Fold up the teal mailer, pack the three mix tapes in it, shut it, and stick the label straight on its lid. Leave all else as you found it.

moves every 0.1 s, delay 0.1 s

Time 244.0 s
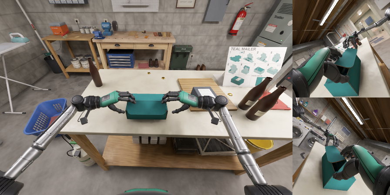C543 R530602344432571519432429519072t515503625i521591626m504591625r487592622l473591609e583599251 L476603344569570518432571482073t515497624i521409625m504409625r488409622l473410609e403590254 E500542

R508475508 L493475509m500501500e492490510
R512471508 L488471508
R517470506 L483470506
R520471504 L480471504m500499500
R519477502 L482477503
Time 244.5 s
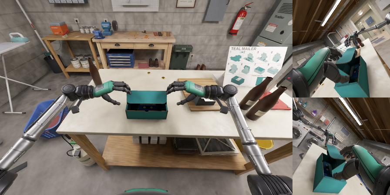C544 R536589347432571519431430519072t515503625i521591626m504591625r487592622l473591609e586596257 L470590347568571518432571482073t515497624i521409625m504410625r488409622l473410609e399585258 E500542

R515484502 L486484501
R509492501 L492492501
hold
R500500500
hold
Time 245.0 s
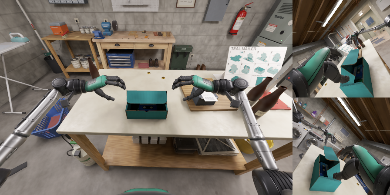C543 R541583348432571519432429519072t515503625i521591626m504591625r487592622l473591609e589593259 L465584348569571518432571482073t515497624i521409625m504409625r488409622l473410609e397582258 E500542

hold
hold
R499499499 L500499499
R499499498
L500499499
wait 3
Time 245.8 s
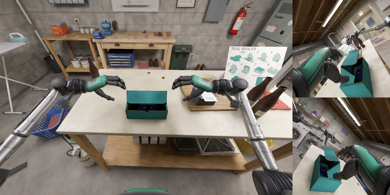C543 R540583347432571519432429519072t515503625i521591626m504591625r487592622l473591609e589593258 L466584348569571518432571482073t515497624i521409625m504409625r488409622l473410609e397582258 E500542

R511505498501507501500t500502500i500496500m500495500r500496500l500495501 L507499501496495504500t500494500i500505500m500505500r500504500l500504500
R522511497503515502500t500508500i500490500m500489500r500490500l500489501 L515498502492489508500l500504500
R528514495503519502500t500509500i500489500m500488500r500489500l500489500 L519497501491486510500i500505500m500505500r500504500l499502500
R527513495503519503500t500509500i500489500m500488500r500488500e499510462 L519496501491486510500t500499500i500501500m500501500r500505500l499498499
R526513496503519503500t500509500i500488500m500488500r500488500l499493499 L518497502491486509500t500493500i500504500m500502500l499497498
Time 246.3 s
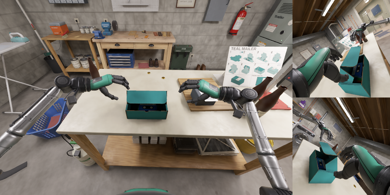C543 R549587347436568534438427529054t515511625i521581626m504579625r487581622l473579610e589597249 L471584348558580519428560465063t515492624i521414625m504414625r488413622l473417611e393579258 E500542

R526514497504519502500t500509500i500495500m500495500r500495500l500496500 L518497503490486509500t500498500i500502500m500502500r500501500l499494498
R526515497504519502500t500510500i500494500m500495500r500494500l500495500 L518498503490486509500t500495500i500503500r500501500l499497498
R526514496503519502500t500503499i500496499 L518497504491485509500t500501500i500501500l499498499e501485519
R526514496503519502500t500512497i500489498m500494499 L518497503491486509500l499498499
R526514497503519502500t500502500i500499500m500499500 L518496503491486510500t500502500l499496499
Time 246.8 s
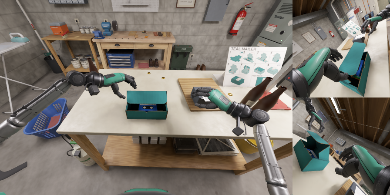C543 R563594345449563558454422543032t516522624i521569625m504569625r487570622l473572609e585602231 L480583350539591516432540438056t515488624i521417625m504416625r488416622l473418611e391571265 E500542

R525514497503519503500t500509498i500497499m500498499 L518497504490486510500i500499500
R525514497503520502500t499497501i500504501m500502500 L519497505491485509500
R525514497504520502500e484502478 L519498505491485509500
R525514497504519502500e493498478 L518497504491486510500
R525514497503519503500e497497480 L518497504490486510500
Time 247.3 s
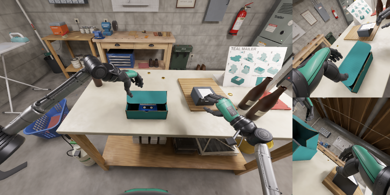C543 R577601345470557576474418551028t515525624i521568625m504569625r487570622l473572609e574604220 L489582352520598507446517418058t515489624i521416625m504416625r488416622l473416611e401569278 E500542

R525514498503519503500e494498484 L519497504490486510500
R525514498503519502500e490500488 L519498505490486510500
R524514498503519502500e486501492 L518498505491486510500
R521511499503517502500e483502496 L517499505491487509500
R516509499502513501500e481504501 L516501504492488509500
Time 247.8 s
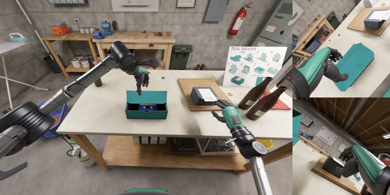C543 R591608344494552585496414552029t515524624i521569625m504569625r487570622l473572609e570604212 L497582353503600492467493406058t515489624i521416625m504416625r488416622l473416611e417564292 E500542

R509505499501507500500e486503503 L512510503494491507500
R503502500e493502502 L507520501497495504500
Re499500501 L502525501502498501500
L500527501507499499500
L498525501512500497500
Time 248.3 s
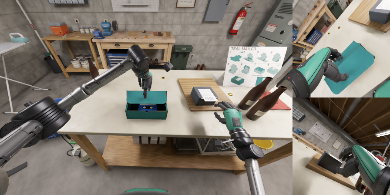C543 R595610344501551586500414551029t515524624i521569625m504569625r487570622l473572609e565605212 L501590354496599486479486403058t515489624i521416625m504416625r488416622l473416611e427563296 E500542

L498521502516500496500i500501500
L499520502518501496500
L499520502518501496500
L499518501514501497500t499497500
L499515500510500497500t499496500
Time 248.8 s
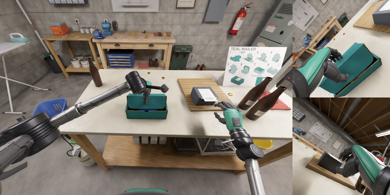C543 R595610344501550586500414550029t515524624i521569625m504569625r487570622l473572609e565605213 L501600357503599514479514403061t516492624i521416625m504416625r488416622l473416611e419571289 E500542

L499509500
L499505500502500499500t499495500
hold
Lt499495500
Lt500494500l499497499
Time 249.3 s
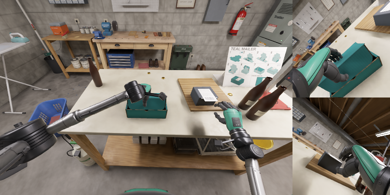C543 R595610344501550586500414550029t515524624i521569625m504569625r487570622l473572609e565605213 L501603357505598521479521405061t515492624i521416625m504416625r488416622l473416611e417574285 E500542

L499505499501501500500i500502500
L498509497503502500500m501501500
L495510491505502499500t500494500e488504491
L493507486506501499500i500503500e484504487
L492506483504500499500e485504487
L493505482t500501500m500503500
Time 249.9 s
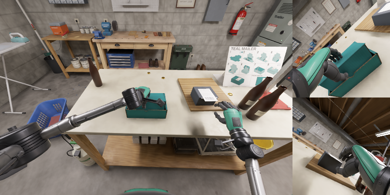C543 R595610344501551586500414551029t515524624i521569625m504569625r487570622l473572609e565605212 L499605353507596529478529407056t515486624i521415625m504415625r488416622l473417611e411576280 E500542

L495509483495500501500t500503500i500504500
L498512486490500503500t500504500m500503500
L499515490488500503500
L500516494490500502500
L500508496493500502500m499503499
